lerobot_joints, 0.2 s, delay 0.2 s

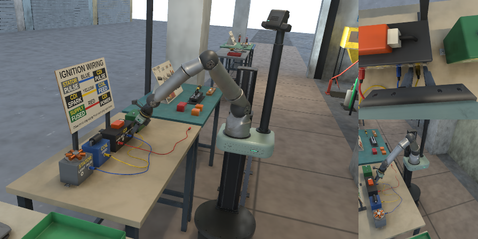R joints 39 37 -29 106 12 15 19, 276 -553 895, 0 -49 -87, -100 0 0, 26. Torso joints 496. Camera 1723 100 1585, -90 -25 -36, -29 96 6
{"j1.pos": 39.4, "j2.pos": 37.4, "j3.pos": -29.4, "j4.pos": 106.2, "j5.pos": 12.3, "j6.pos": 14.6, "j7.pos": 19.3, "grip.pos": 23, "t1.pos": 496.5}

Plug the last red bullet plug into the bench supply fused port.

{"j1.pos": 38.8, "j2.pos": 37.3, "j3.pos": -30.0, "j4.pos": 106.4, "j5.pos": 12.2, "j6.pos": 14.6, "j7.pos": 19.6, "grip.pos": 25, "t1.pos": 496.5}
